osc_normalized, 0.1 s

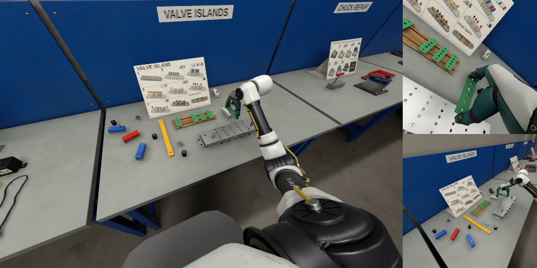R 546 -418 121, 1 -1 -100, 100 -1 1, 80, tips 15 -1 125, 24 95 127, 6 94 125, -10 43 56, -22 42 51. Base. Head -23 46. Camera 89 -36 571, 61 -27 -74, -39 -92 2

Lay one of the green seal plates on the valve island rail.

[-0.079, -0.131, -0.024, 0.000, 0.000, 0.000, -0.37, 0.000, 0.000, 0.000, 0.000, 0.000, 0.000, 0.000, 0.000, 0.000, 0.000, 0.000, 0.000, 0.000, 0.000, 0.000, 0.000, 0.000, 0.000, 0.000, 0.000]
